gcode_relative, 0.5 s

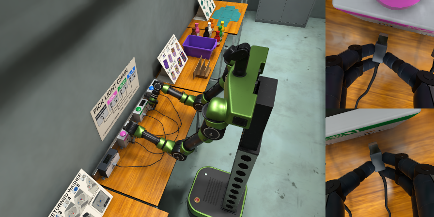R 663 -162 60, 20 -10 -97, -13 -99 7, 8, tips 0 -15 144, 12 11 146, -12 10 146. L 655 177 60, 19 10 -98, 16 -98 -7, 8, tips 0 12 144, 12 -14 146, -12 -12 146. Base. Camera -40 1027 1498, 31 -61 -73, -92 -40 -6

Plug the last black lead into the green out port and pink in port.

T1 G91 G1 X8.6 Y0.8 Z4.0 A-0.7 B7.8 C-0.8 S0.0
T1 M100 (index) 0.0 -1.5 -1.5
T2 G91 G1 X8.9 Y1.0 Z3.1 A0.5 B8.2 C0.0 S0.0
T2 M100 (index) 0.0 1.7 -1.5
